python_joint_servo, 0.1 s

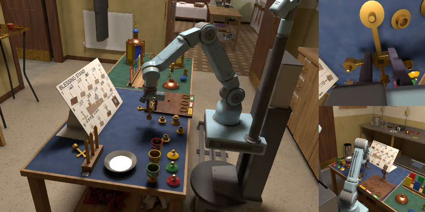R joints -19 28 11 101 -23 60 106, 504 231 104, 0 0 -100, -100 -1 0, 27. Torso joints 413. Base. Camera 342 1343 731, 9 -87 -48, -99 -13 6
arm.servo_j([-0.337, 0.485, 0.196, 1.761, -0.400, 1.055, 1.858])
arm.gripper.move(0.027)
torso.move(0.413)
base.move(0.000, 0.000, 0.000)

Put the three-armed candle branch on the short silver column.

arm.servo_j([-0.270, 0.394, 0.188, 1.745, -0.409, 1.181, 1.735])
arm.gripper.move(0.018)
